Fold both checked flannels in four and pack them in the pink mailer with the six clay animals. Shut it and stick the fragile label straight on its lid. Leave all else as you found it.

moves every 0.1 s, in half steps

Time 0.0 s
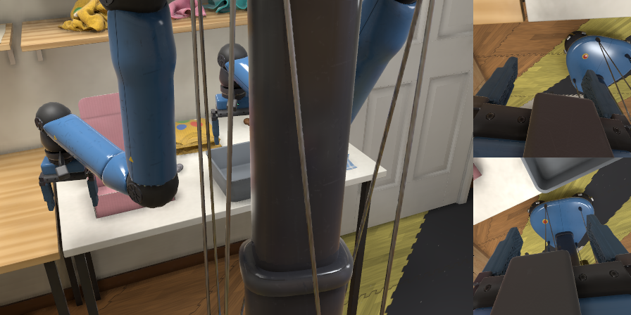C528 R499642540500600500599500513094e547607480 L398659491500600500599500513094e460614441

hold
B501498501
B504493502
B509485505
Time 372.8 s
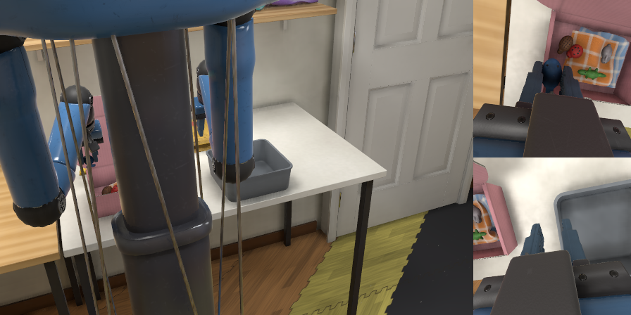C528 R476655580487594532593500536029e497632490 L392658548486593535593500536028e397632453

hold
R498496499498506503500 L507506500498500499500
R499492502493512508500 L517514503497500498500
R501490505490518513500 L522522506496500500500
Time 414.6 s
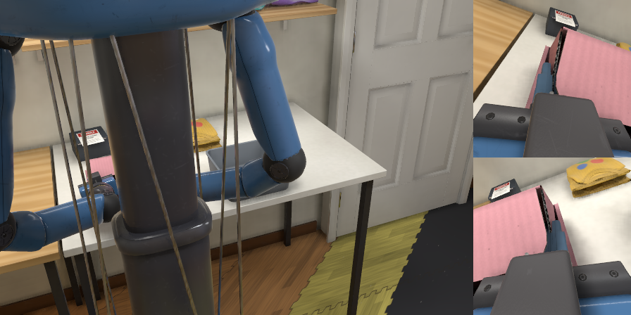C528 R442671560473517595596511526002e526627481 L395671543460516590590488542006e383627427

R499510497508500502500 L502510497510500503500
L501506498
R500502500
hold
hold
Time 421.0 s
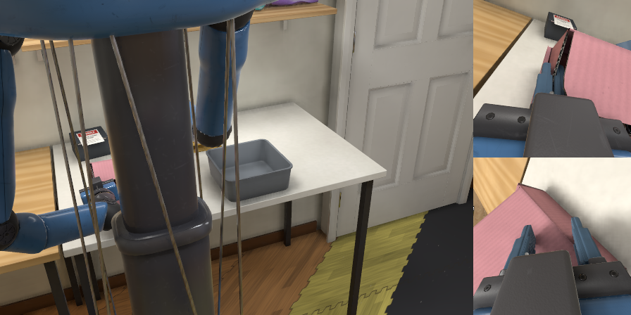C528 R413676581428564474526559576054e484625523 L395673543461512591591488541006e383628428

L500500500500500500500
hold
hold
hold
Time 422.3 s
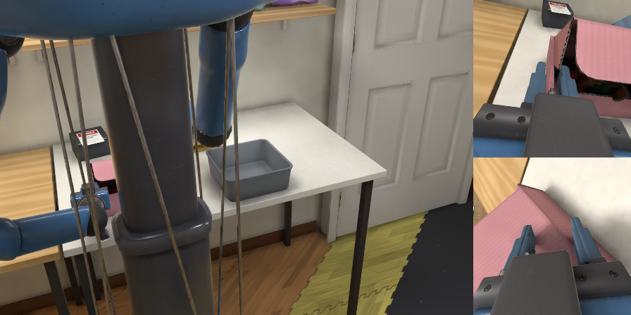C528 R413677581428564474526559576054e484625523 L394672531471522593596500529020e376621414

L470484460475510492500
L484478468475504492500
L499476474473500491500
L505476480468498491500
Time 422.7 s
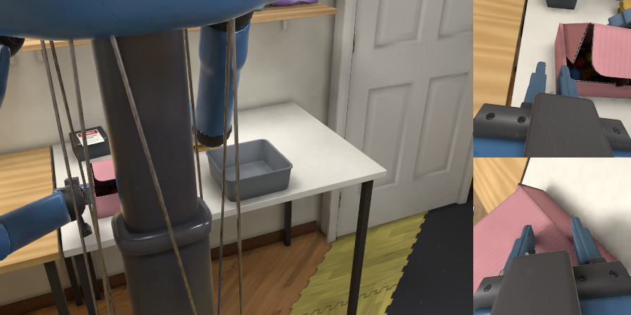C528 R413676581428564474526559576054e484625523 L390667523477542588597499526020e380614401

L507474483466496491500
L512472488466496491500
L517472494466498491500
L535474504468498491500
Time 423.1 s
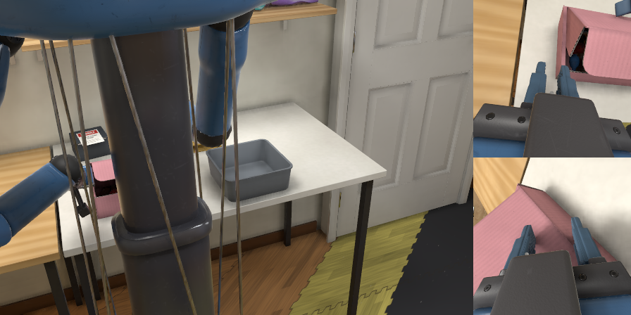C528 R413677581428564474526559576054e484625523 L392661520479564574596500528020e381615401

L558474515470496492500
L572476524470494492500
L580482526470494492500
L583490528475494492500
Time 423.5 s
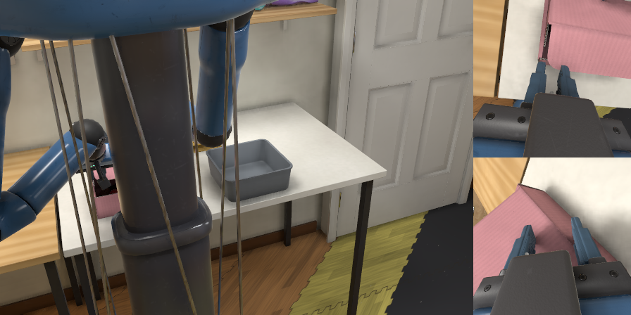C528 R413677581428564474526559576054e484625523 L407656524482580557595500531020e381625422

L582500530481496493500
L577506531484496495500
L570510531486496496500
L556512528489498496500
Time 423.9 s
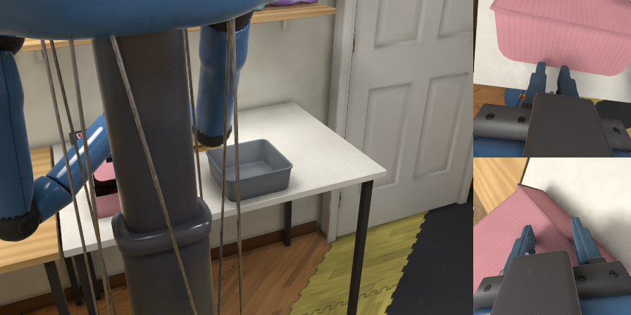C528 R413677581428564474526559576054e484625523 L424657531483587546594500534020e390631442

L536514521493498496500
L519514516
L508512510
L504508505
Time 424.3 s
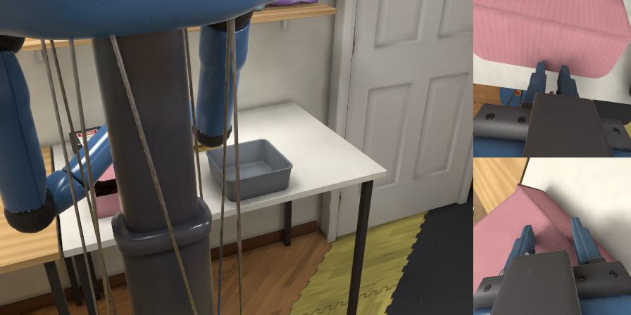C528 R413677581428564474526559576054e484625523 L429660535484589543594500535020e394632448

hold
hold
L500500500
R501502498 L498506503
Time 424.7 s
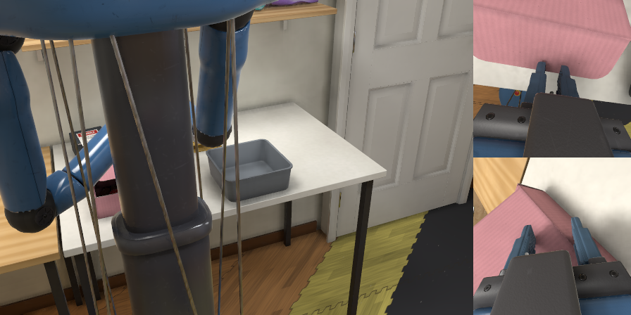C528 R413677581428564474526559576054e484625523 L430661535484589543594500535020e394632448

L497512505500502500500
L496516507
R498500499503498499500 L496520507
R500500500504498500500 L497522510
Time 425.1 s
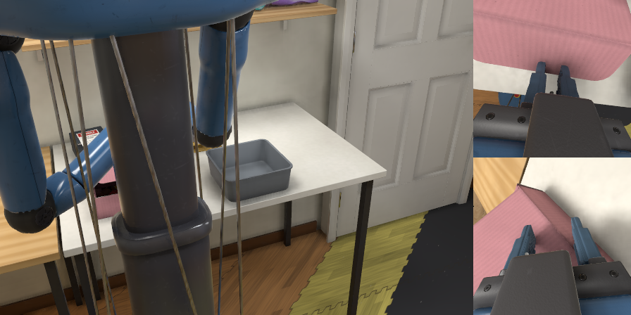C528 R413677581428565474525559577053e484625523 L429665537485589543594500534020e394632448

R500500500505500503500 L497522510
R501500498505500503500 L496520511
R501500498506500501500 L496518511
R500500500506500501500 L496516511
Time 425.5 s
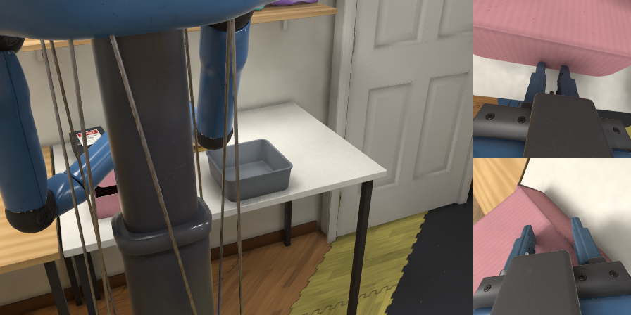C528 R413677581427565477524556579053e485626521 L428669539485589543594500534020e395632448

L496514511
R500500500503500502500 L496510511
L497506510
R500502500 L498504508
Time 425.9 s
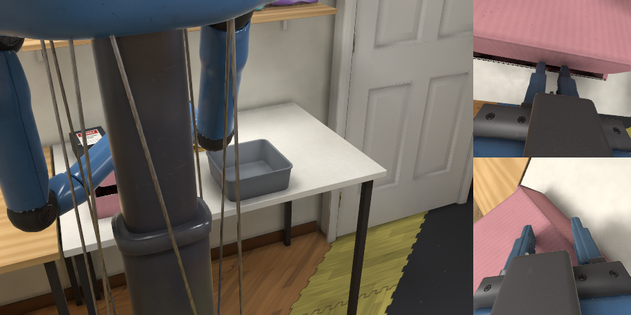C528 R413677581426564478524554580053e485626520 L427671541485589543594500534020e395632449

hold
hold
hold
R499502497504500500500 L499504502
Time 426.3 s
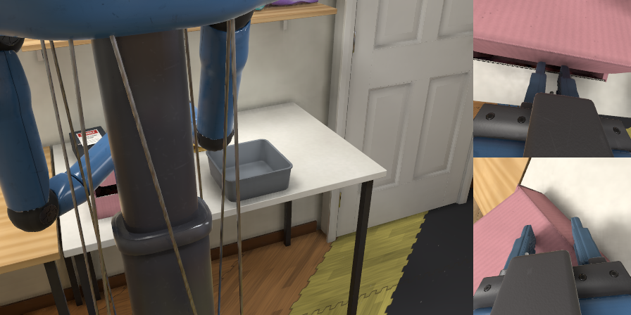C528 R413677581426564479524554581053e485626520 L427671541485589543594500534020e395632449

R499502497508500502500 L500508500
R502502497510500503500 L500512500500500500500
R502502497512500503500 L501516498
R500504496514498504500 L501518498
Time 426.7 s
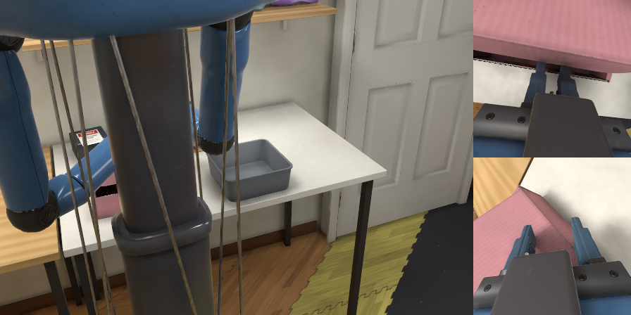C528 R413676581424563484523548585053e487627517 L428674541485589543594500534020e395632449

R500506496514498504500 L501518498
R501506494512500503500 L501516498
R501506494511500502500 L498514499
R501508494509498501500 L500512500
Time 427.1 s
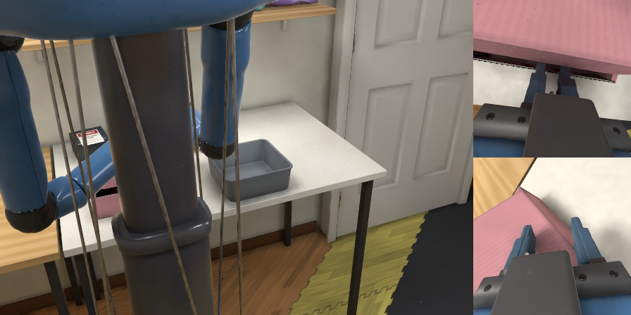C528 R413676581422562490521541589053e488628513 L428678541485589543594500534020e395632448

R502508497507498500500 L500508500
L500504500
hold
R501508494
R501508494501498498500
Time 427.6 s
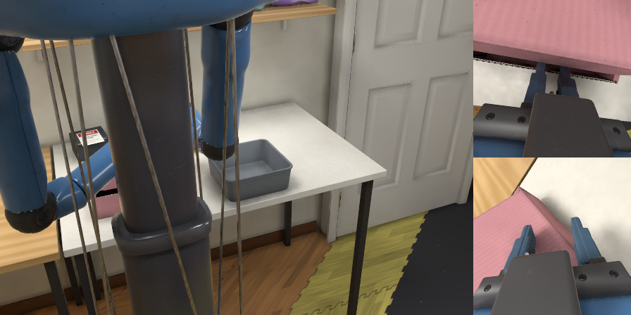C528 R413676581421561491521539590053e489629513 L428679540485589543594500534020e394632448

hold
hold
R501502498
R500496500501498498519
R500492496
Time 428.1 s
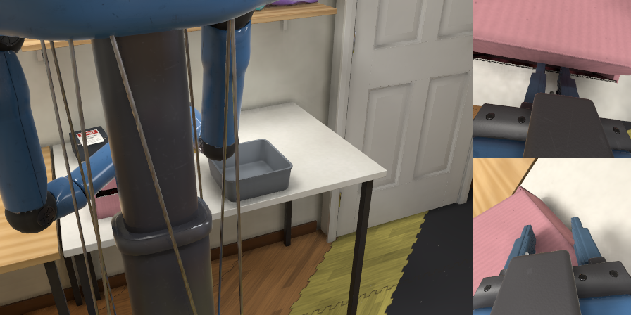C528 R413675581422561491520539590053e489629513 L428679540485589543594500534020e394632448

R504492489501500498537
R506494485
R505494484
hold
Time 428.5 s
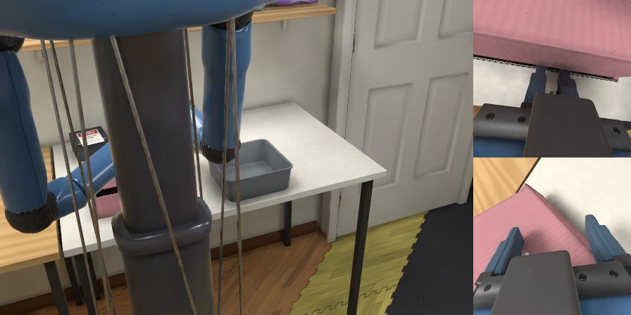C528 R414673578422562491521539590090e490630510 L428679540485589543594500534020e394632448

hold
hold
R501504498
R502506497
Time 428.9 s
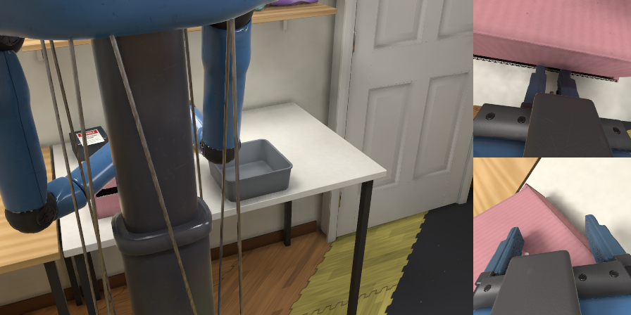C528 R414673578422562491521539590090e490630509 L428679540485589543594500534020e394632448

R502510497
R500514496
R501516494
R502518492
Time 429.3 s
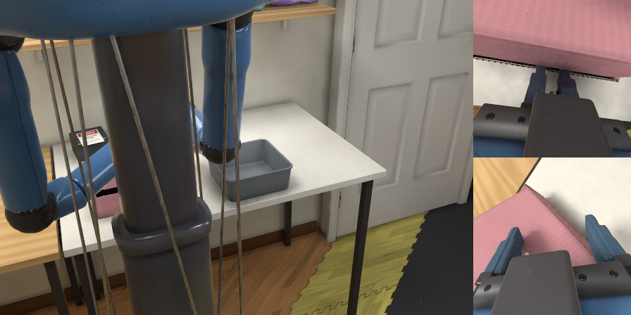C528 R414674578421561491521540589090e490630510 L428679540485589542594500534020e394632448

R503520490
R503520490
R503522490
R503524490
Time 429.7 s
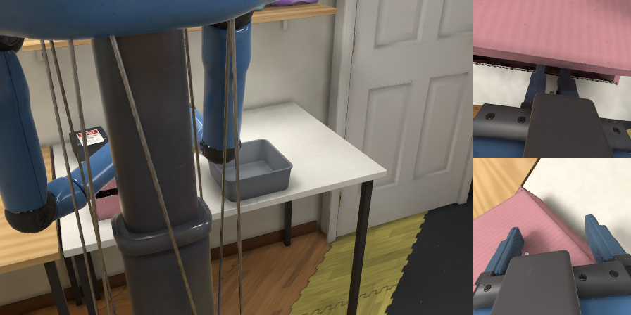C528 R414675578421560491521540589090e490630510 L428679540485589542594500534020e394632448

R504526489
hold
hold
hold
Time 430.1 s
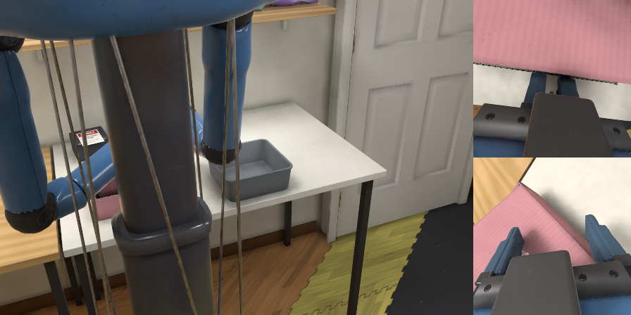C528 R414677577421561491521540589090e490630509 L428679540485589542594500534020e394632448

L502498497
L504496489
L507490481
L505480475502502501509
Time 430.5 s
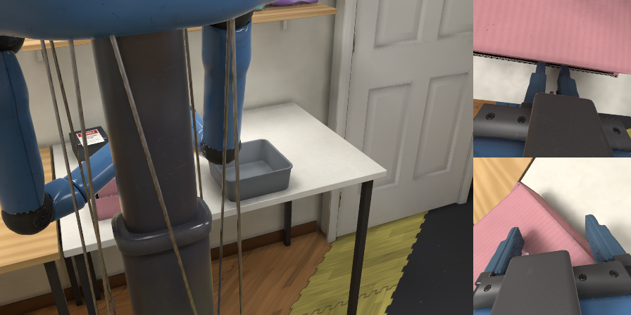C528 R414677577422561491521540589091e490630509 L429677537485589543594500534020e393632446

L502460480500500500500
L497442489497498498520
L489438503492498498500
R501506498 L483446518490498497509
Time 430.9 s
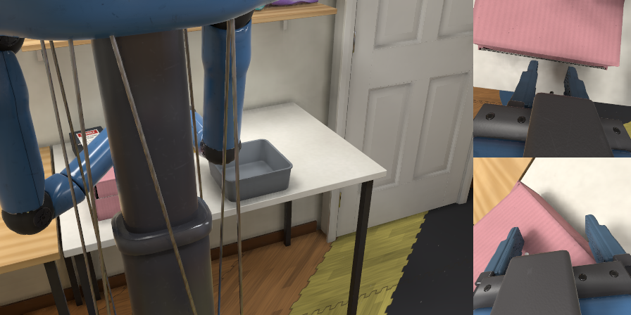C528 R414677577422561491521540590091e490630509 L427665536486591540594500534047e394632447

L476464537489498496500
L472484548488500497500
L475502546491500499500
L484512535496500500500
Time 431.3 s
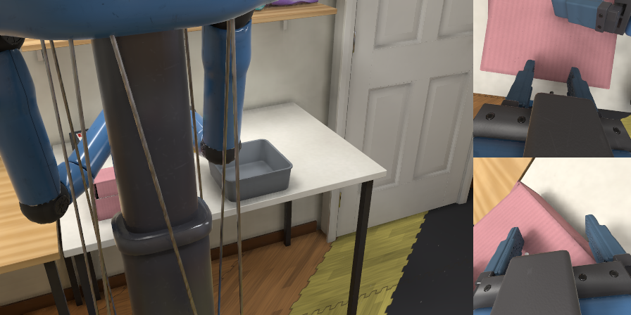C528 R414677577422561491521540589091e490630509 L422663545487594533594500535049e399632455

L491518520498500499500
L496520511
L497514505
hold
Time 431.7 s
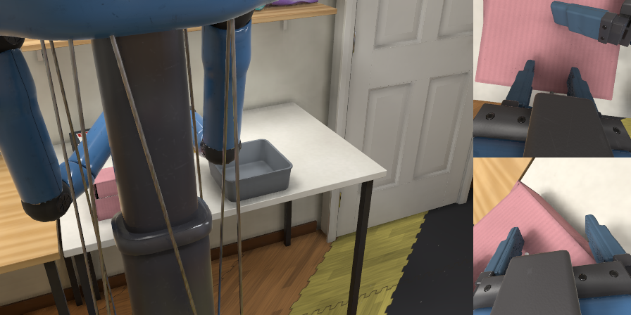C528 R414677577422561491521540589091e490630509 L421666547488594532594500535049e399632457

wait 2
L501500498
L502504497
L503508495
L502510497
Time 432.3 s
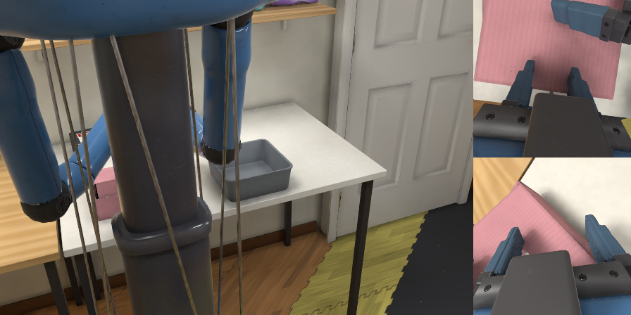C528 R414677577422561491521540589091e490630509 L421667547488594532594500535049e399632456

L502510497
L500510496
L499512497
L501512498
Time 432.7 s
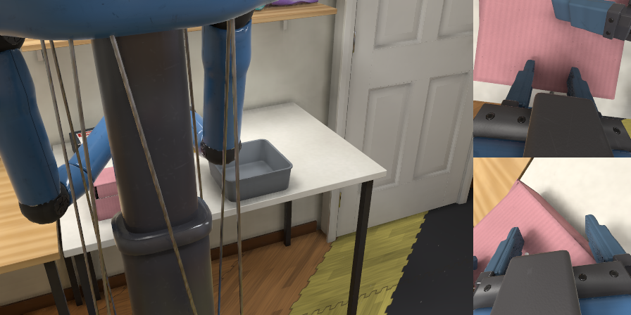C528 R415678577422562491521539590090e490630509 L422669546488594532594500535049e398632455

L501512498
L501512498
L501512498
L501512498
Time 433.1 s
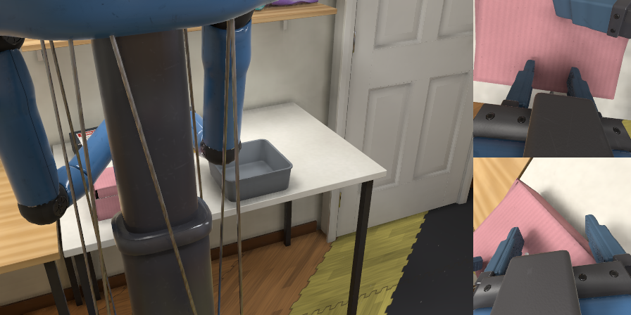C528 R414678577422562491521539590090e490630509 L422672546488594532594500535049e398632455

L501512498
L501512498
L501512498
L501512498
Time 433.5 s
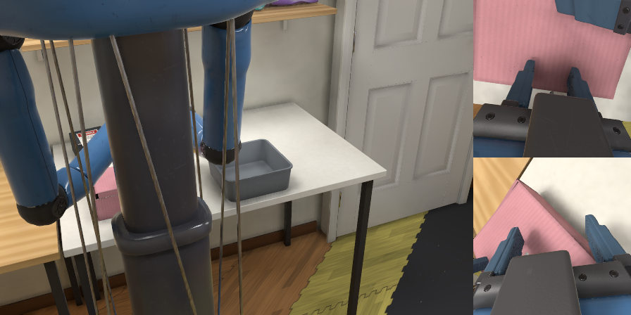C528 R414678577422562491521539590090e490630509 L422674545488594532594500535049e398632454

L501512498
L501512498
L500512500
L500512500
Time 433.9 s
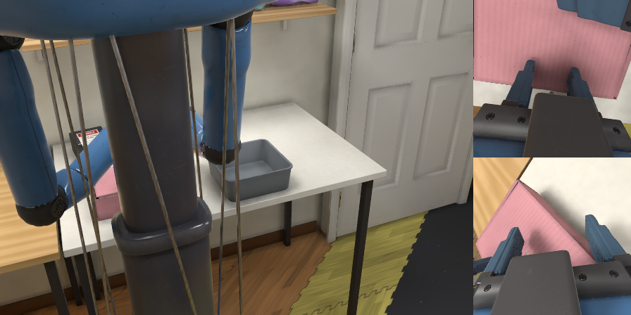C528 R414678577422562491521539590090e490630509 L422677545488594532594500535049e398632453

L500510500
L500508500
hold
hold
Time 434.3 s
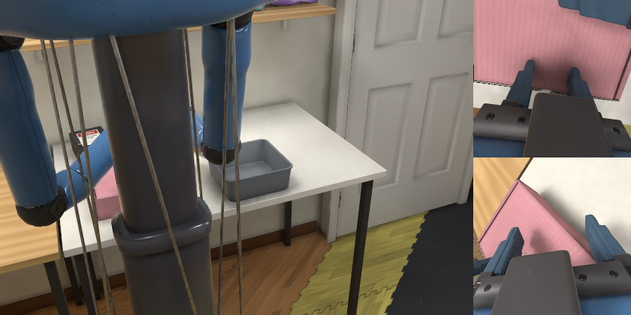C528 R414678577422562491521539590090e490630509 L422678545488594532594500535049e398632453

R500496500 L500498500
R500478504 L497482501501500494500
R502460508500500500497 L495466501504500489497
R505456512504500498500 L488460505506500482500
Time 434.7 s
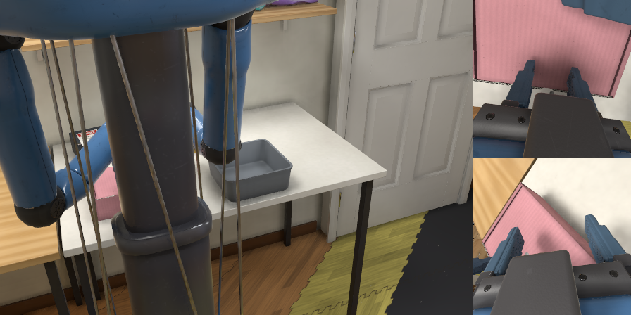C528 R415673578422562491521539590090e490630509 L422674545492594534594495535049e397632452

R506460513506498497500 L483464506510500476500
R507466516507498495497 L475468506511500469500
R510472515509498493500 L468474507512500468496
R513478514510496492497 L463476508513500466500
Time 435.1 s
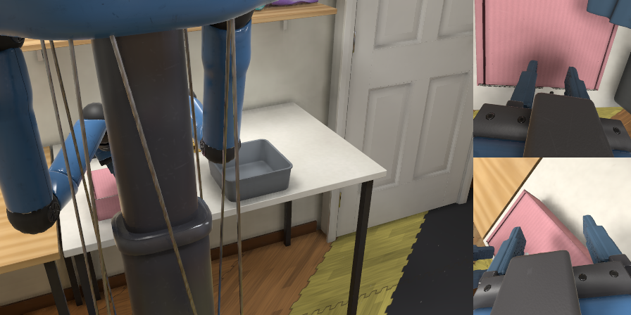C528 R417666581425566494521533592084e490629510 L416667547513591541590472533042e396632446

R514480513511496493500 L461480507513500466500
R514484513510498494497 L457482510512500468500
R515488514510498494500 L456486509512500468497
R516492512510496494497 L454488510512500468500
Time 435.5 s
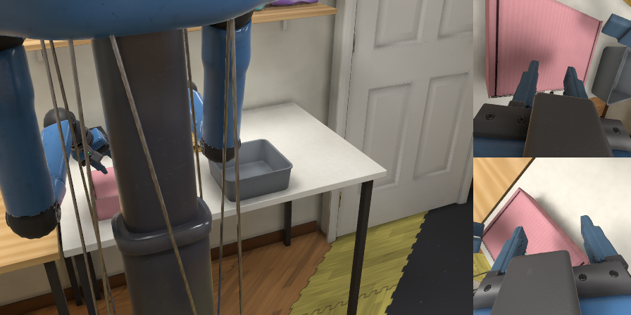C528 R420662584428570498520524595078e490629511 L407663549535580549580447529039e398631443

R513496510509496493500 L453492512512500468496
R513500510509498493497 L455496513512498468500
R513500510509498493500 L460498513512498468500
R514500508507498495497 L460500513512500468500
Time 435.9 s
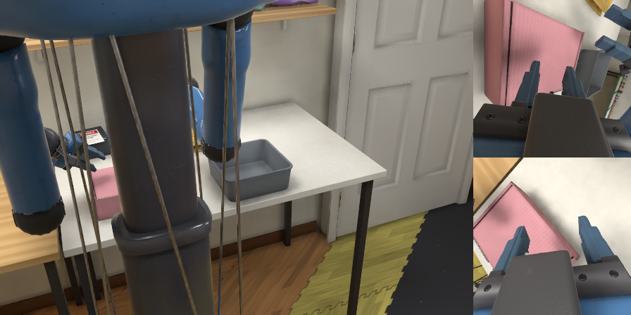C528 R423662586432573501519517597072e490629511 L397662551553564556563426524035e399632446

R514498508507498495500 L459500515512500468496
R514500508507498495497 L459500518513500466500
R514502508507498495500 L458500520512500468500
R514502508507498495497 L456500520512500468500
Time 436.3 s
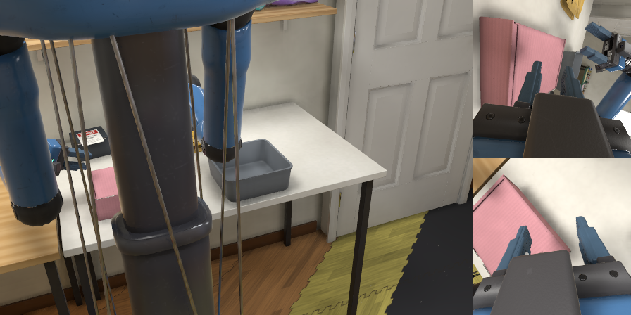C528 R426662588434575504518510598066e490629511 L388662555567542561542411516031e395632455

R514500508507498495500 L456500520512500468496
R515502506507498495497 L456500523512500468500
R515502506507498495500 L458500524512500468500
R513502505505498496497 L459500522511500469500
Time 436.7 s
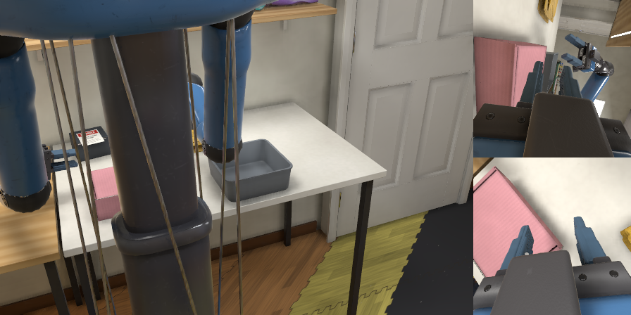C528 R429662590437577508517504599060e491630510 L378662560575518564518402506027e384630465

R512504503505498496500 L463500520509500473497
R511504502505500496497 L471500518507500481500
R506502501504500498500 L479498513504498486500
R504500500503500499497 L490498506502500492500
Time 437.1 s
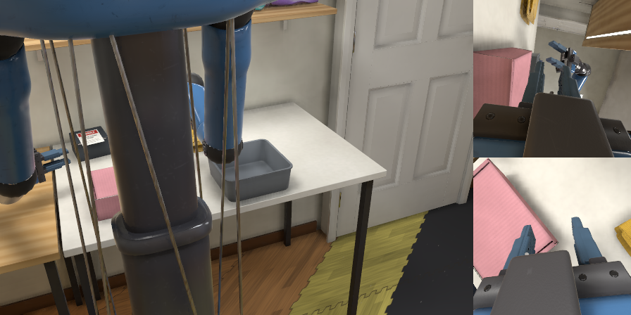C528 R431663590439579510516500599054e491630509 L371662564577501564501400501024e375626474

hold
R500498500500500500497 L500500500500500500500
L500500500
R500500500500500500497
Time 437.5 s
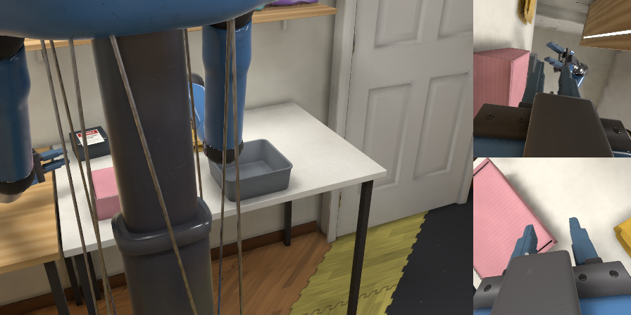C528 R431663590439579510516500599048e491630509 L370662564577500564500400500024e374626475

R500500500
R500500500500500500497
hold
R500498500500500500497
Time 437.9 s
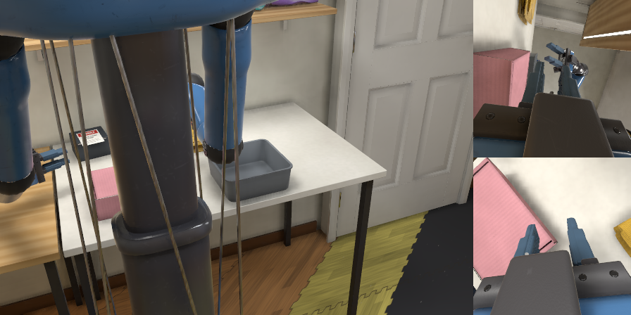C528 R431663590439579510516500599042e491630509 L370662564577500564500400500024e374626475

hold
R500500500500500500497
hold
R501500498500500500497
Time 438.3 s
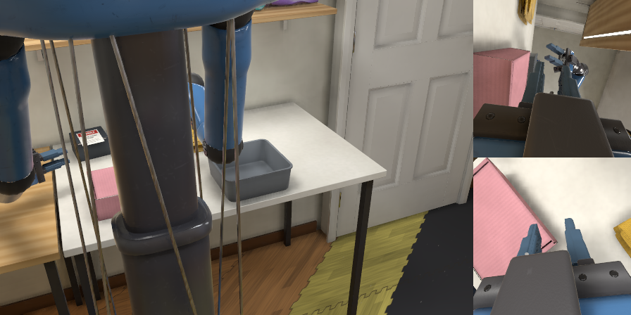C528 R431663590439579510516500599036e491630509 L370662564577500564500400500024e374626475

hold
R500498500500500500497
hold
R500500500500500500497
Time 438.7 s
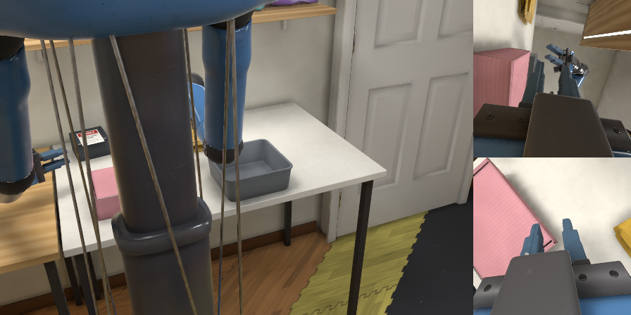C528 R431663590439579510516500599030e491630509 L370662564577500564500400500024e374626475

hold
R500500500500500500497
hold
R500498500500500500497
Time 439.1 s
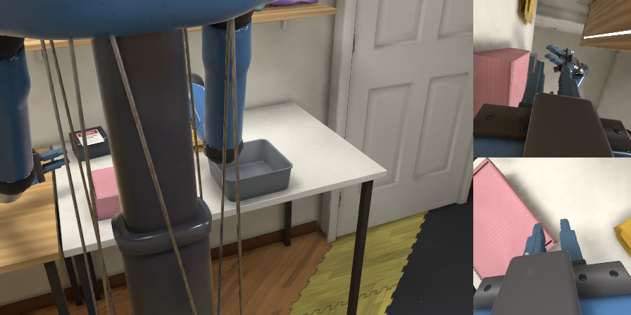C528 R431663590439579510516500599024e491630509 L370662564577500564500400500024e374626475

hold
R500500500500500500497
hold
R501500498500500500497
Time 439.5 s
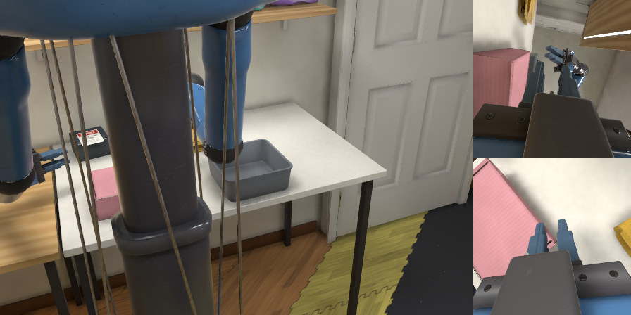C528 R431663590439579510516500599018e491630510 L370662564577500564500400500024e374626475

hold
R500498500500500500497
R500498500
R497500498501504503497
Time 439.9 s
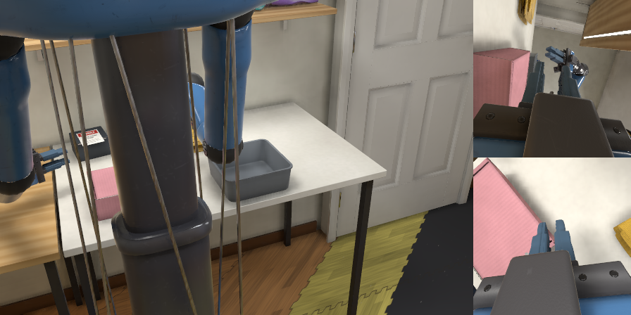C528 R431663590439579510516500599012e491630509 L370662564577500564500400500024e374626475

R490506494504514509500
R481508489505526515500
R480508486506530517500
R480506486506530517500
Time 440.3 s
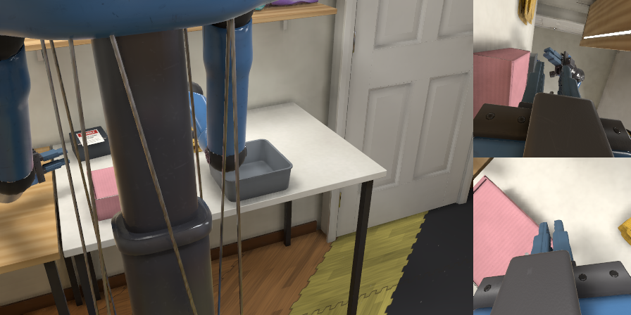C528 R428665589435572523532499595009e494631501 L370662564577500564500400500024e374626475

R480508486506530517500
R481508489505526515500
R490504494504514509500
hold
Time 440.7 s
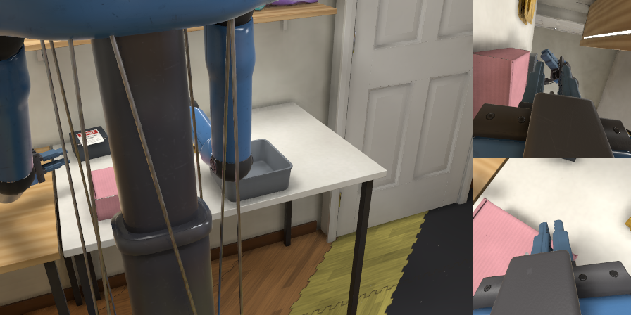C528 R424666586433565537548500587009e497632492 L370662564577500564500400500024e374626475

hold
hold
hold
hold
Re499510502 L500498500e506512494
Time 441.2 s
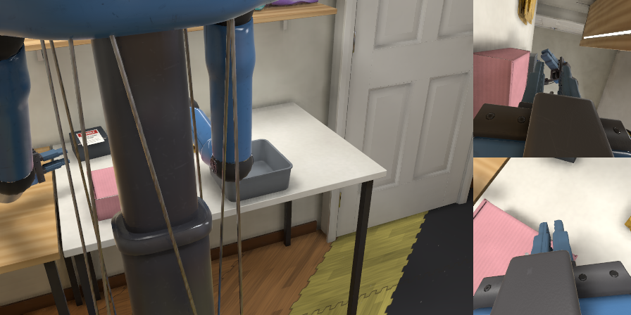C528 R424666586433564537548500588009e497632492 L370662564577500564500400500024e374626475

Re499516502 Le508520491
R500498500e499520502 Le510524492
Re499520502 Le508524491
R500498500e498524503 Le511528490
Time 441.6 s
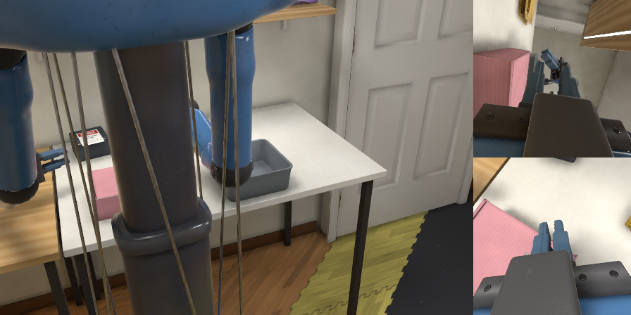C528 R424666586433564537548500588009e497636492 L370662564577500564500400500024e376631473

Re498528503 Le511532490
Re497530505 Le511536490
Re497532505 Le511538490
Re496536507 L500498500e508540491
